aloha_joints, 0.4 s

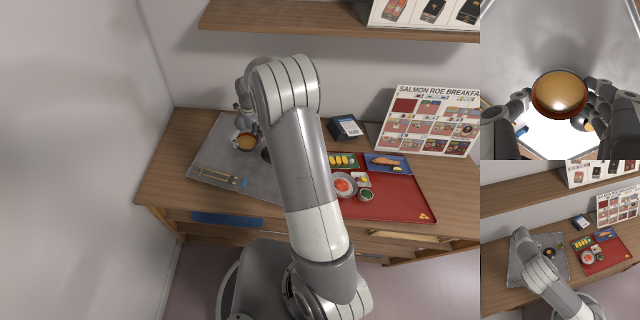R joints -35 41 -14 90 -4 60 49, 610 255 66, -1 0 -100, 66 -75 0, 98, tips 0 -62 176, 30 51 178, 0 59 178, -30 51 178. Torso joints 748. Base. Camera 11 171 766, 56 11 -82, 19 -98 0
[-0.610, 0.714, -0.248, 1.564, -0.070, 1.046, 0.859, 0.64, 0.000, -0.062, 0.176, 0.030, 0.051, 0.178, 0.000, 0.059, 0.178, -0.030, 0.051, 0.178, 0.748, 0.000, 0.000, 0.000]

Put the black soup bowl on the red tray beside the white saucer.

[-0.610, 0.710, -0.249, 1.563, -0.073, 1.052, 0.857, 0.54, 0.000, -0.045, 0.176, 0.030, 0.046, 0.177, 0.000, 0.042, 0.177, -0.030, 0.045, 0.177, 0.748, 0.000, 0.000, 0.000]
